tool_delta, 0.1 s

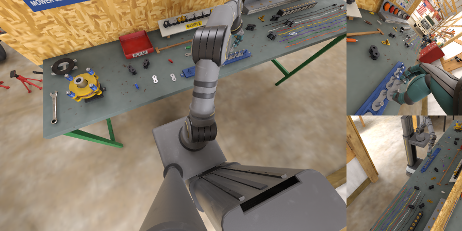R 326 464 604, 0 100 0, 94 0 35, 33, tips 13 16 105, 21 62 105, 6 62 105. Base. Camera 579, 0 93 36, 100 0 0

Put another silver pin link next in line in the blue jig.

R501499500500500500485t500506499i499496499m500497499 B501533500
